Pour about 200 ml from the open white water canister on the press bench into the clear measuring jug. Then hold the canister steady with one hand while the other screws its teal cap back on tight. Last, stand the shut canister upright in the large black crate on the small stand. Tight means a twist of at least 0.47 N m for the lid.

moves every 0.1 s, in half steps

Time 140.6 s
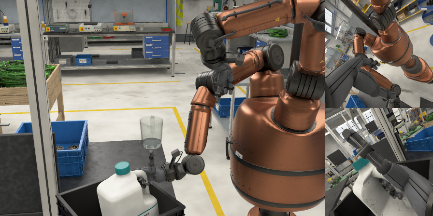C518 R477651506442518420420506560016t603503528i517533561m505530557r486526549e545583568 L542571496501600500452501412074t513504604i520417605m505417605r492466555e599511482

R504510506m500501501r500501501
R504506506i500502502m500502502r500502501
R502502504i501503503m500503501r500503502
R502500504t491490528i502510530m500519531r505515533
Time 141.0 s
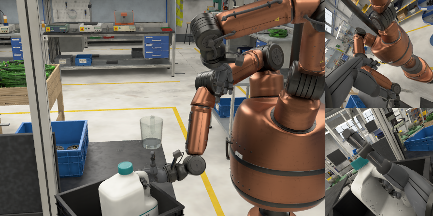C518 R478652507442518420420507559016t603503529i516534563m505531560r486527553e545583568 L541571496501600500452501412074t513504604i520417605m505417605r492466555e599511482

R504498506t472483551i503540544m499551544r508559549
R504496506t447483563i502563533m499573535r503575539
R502498504500500498500t429491550i499560511m499550517r498567514
R502500506t440500529i498543492m499516501r498522499
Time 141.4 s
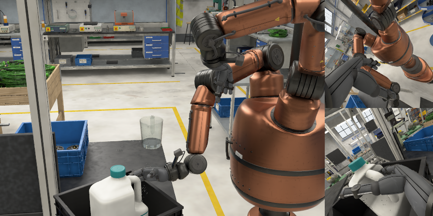C518 R479652508442519420420507560081t557484591i519586604m504593603r491593600e544582568 L542571496501600500452501412074t513504604i520417605m505417605r492466555e599511482

R505502508i498507498m500496502r498496502
R507500509t479504503i500494503
R507498509t489502501i501490505e502492496
R507498509i501493503
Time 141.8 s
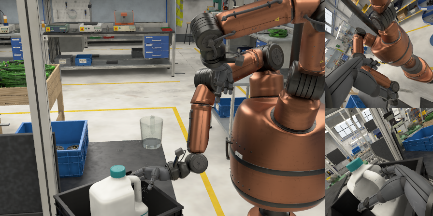C518 R480653510443519420420508560081t517489603i517592603m504589605r489590602e544581568 L541571496501600500452501412074t513504604i520417605m505417605r492466555e599511482

R507500507t496501500
Rm500501500
R500500502
Rr500501500
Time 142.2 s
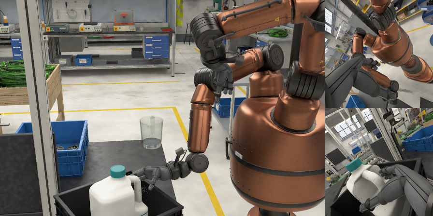C518 R481653511443519420420508560081t513490603i518589604m504590605r489590602e544580568 L541571496501600500452501412074t513504604i520417605m505417605r492466555e599511482

hold
hold
hold
hold
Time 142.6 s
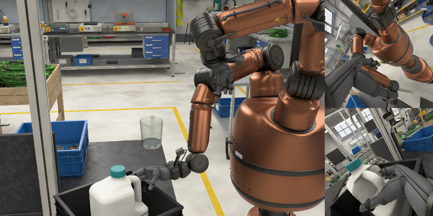C518 R481653511443519420420508560081t513490603i518589604m504590605r489591602e544580568 L541571496501600500452501412074t513504604i520417605m505417605r492466555e599511482

R498502500
R498504498
hold
hold
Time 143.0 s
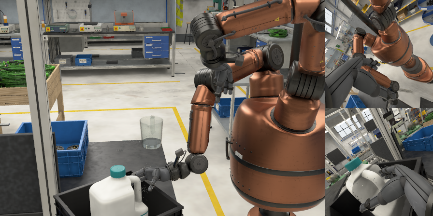C518 R480653510443519420420508560081t513490603i518589604m504590605r489591602e544581568 L541571496501600500452501412074t513504604i520417605m505417605r492466555e599511482

hold
hold
hold
hold
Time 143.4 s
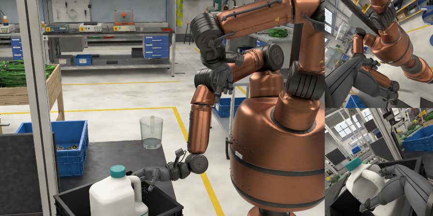C518 R480653510443519420420508560081t513490603i518589604m504590605r489591602e544581568 L541571496501600500452501412074t513504604i520417605m505417605r492466555e599511482

hold
R504496504
R508494505
R513492509
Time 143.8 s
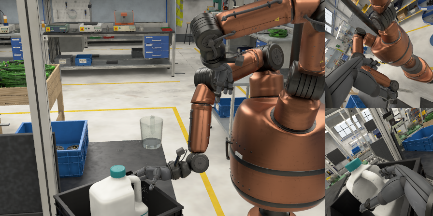C518 R482653511443519420420508560081t513490603i518589604m504590605r489591602e544580568 L541571496501600500452501412074t513504604i520417605m505417605r492466555e599511482

R519490514
R526484518
R532478519502498502500
R536474521502498500500
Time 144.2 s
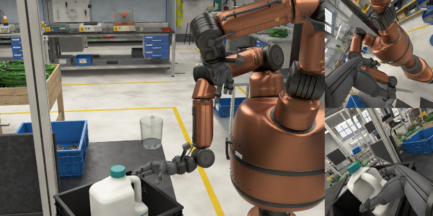C518 R487649515443520420419507559081t513490603i518589604m504590605r489591602e543574569 L541571496501600500452501412074t513504604i520417605m505417605r492466555e599511482

R538466523504500496500
R540456525505500494500
R542448525505500494500
R542438527503500494500
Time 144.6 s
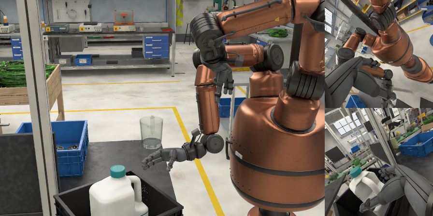C518 R495641520444524421420508559081t513490603i518589604m504590605r489591602e542561571 L541571496501600500452501412074t513504604i520417605m505417605r492466555e599511482

R538430527503500494500
R534422527504500496500
R531418530
R526422528e518422527
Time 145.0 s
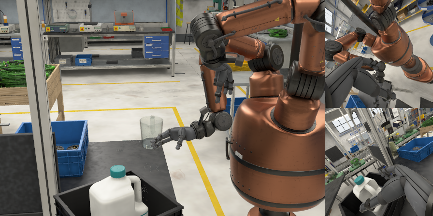C518 R502625526445528422420509560081t513490603i518589604m504590605r489591602e544543576 L541571496501600500452501412074t513504604i520417605m505417605r492466555e599511482

R520432522e520432524
R513450515
R509470509
R504486506
